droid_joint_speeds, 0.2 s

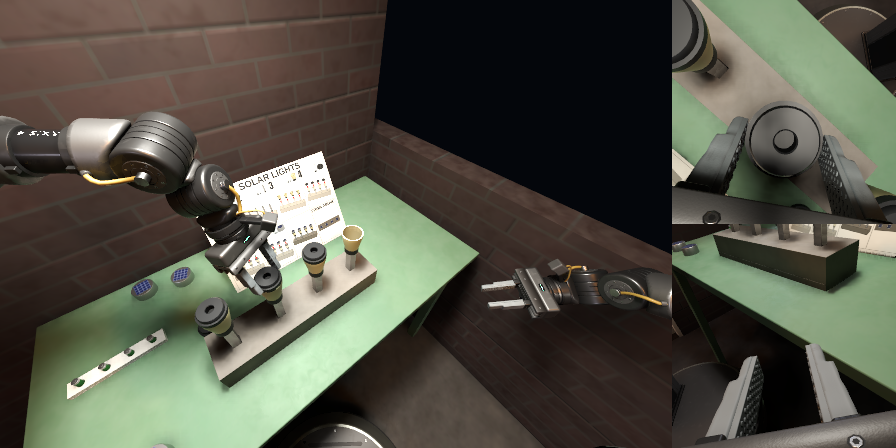R joints 66 73 -108 83 -14 65 -149, 426 -399 98, 7 95 -32, 100 -4 8, 35. L joints 105 36 -101 125 -63 17 69, 409 138 235, -14 -31 -94, -91 41 1, 56. Torso joints 704. Base. Camera 131 -2 665, 70 -1 -71, -2 -100 0

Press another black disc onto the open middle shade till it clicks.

[0.00, 0.00, 0.00, -0.01, 0.00, 0.00, 0.00, 0.68, -0.06, -0.01, -0.02, -0.02, 0.01, -0.06, -0.04, 0.58, 0.000, 0.000, 0.000, 0.00]
